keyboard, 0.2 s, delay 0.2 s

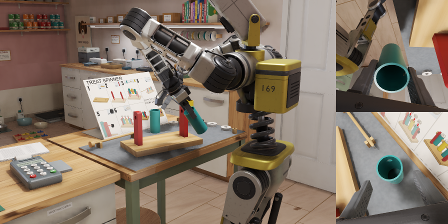R -36 389 1774, -54 82 -20, -34 1 94, 70. L 88 359 1475, 51 83 24, -32 -8 94, 49. Base. Camera 1390, 0 23 97, 100 1 0

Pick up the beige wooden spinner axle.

L> a16 f16 s11 i1 e14 j9 x5
